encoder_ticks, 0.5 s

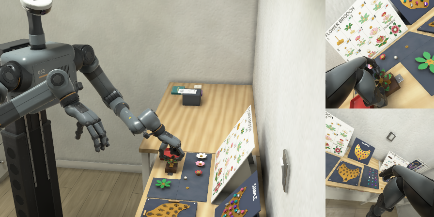R joints 31 67 -17 131 54 -90 52, 540 -239 356, 0 0 -100, 100 0 0, 96, tips 17 -13 122, 29 106 123, 6 107 125, -18 107 121. L joints 6 31 -30 103 -3 -74 63, 548 252 47, -1 1 -100, -91 -42 1, 21, tips 17 -20 108, 26 -72 109, 6 -44 70, -13 -41 62. Torso joints 738. Base. Camera 1413 -1120 967, -51 77 -38, 84 55 -2
2395,2807,1851,3539,2660,1025,2642,96,17,-13,122,29,106,123,6,107,125,-18,107,121,2119,2401,1703,3216,2015,1210,2770,21,17,-20,108,26,-72,109,6,-44,70,-13,-41,62,738,0,0,2048

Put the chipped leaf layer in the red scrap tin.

2395,2808,1851,3540,2660,1024,2642,96,17,-13,122,29,106,124,6,107,125,-18,107,121,2085,2472,1731,3284,2095,1248,2692,18,18,-21,107,26,-70,108,6,-44,71,-13,-41,62,739,0,0,2048
